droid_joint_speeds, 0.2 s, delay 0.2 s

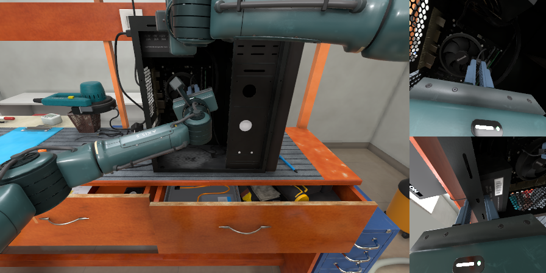R joints 126 9 -101 80 37 -51 -2, 631 73 1377, 96 29 0, 0 0 -100, 30. L joints 83 12 -81 77 -15 -69 -75, 709 36 1203, 98 9 15, 4 -95 29, 10. Torso joints 404. Base. Head 0 29. Camera 122 1 1359, 88 0 -48, 0 -100 0

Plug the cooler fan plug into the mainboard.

[0.00, 0.00, 0.00, 0.00, 0.00, 0.00, 0.00, 1.00, -0.18, -0.05, 0.42, 0.05, -0.01, 0.14, 0.74, 0.93, 0.001, 0.000, 0.000, 0.00, 0.00, 0.00]
